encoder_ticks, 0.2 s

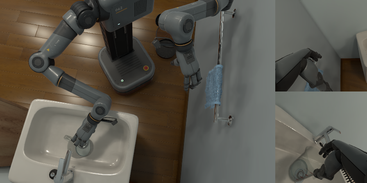R joints 20 75 -38 110 16 -98 97, 532 -501 181, -2 -38 -93, 45 -83 33, 50, tips 17 13 124, 27 80 125, 6 80 125, -16 80 121. L joints 96 45 -54 107 71 -102 77, 552 -13 487, 0 0 -100, -100 0 0, 96, tips 17 13 122, 29 -106 123, 6 -107 125, -18 -107 121. Torso joints 595. Camera 719 -315 1263, -24 15 -96, 50 87 1
2274,2898,1618,3300,2236,937,3149,50,17,13,124,27,80,125,6,80,125,-16,80,121,3135,2555,1434,3262,2861,883,2925,96,17,13,122,29,-106,123,6,-107,125,-18,-107,121,595

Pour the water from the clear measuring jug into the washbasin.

2276,2896,1614,3297,2233,936,3147,50,17,13,124,27,80,124,6,80,125,-16,80,121,3135,2554,1434,3262,2861,883,2925,96,17,13,122,29,-106,124,6,-107,125,-18,-107,121,595
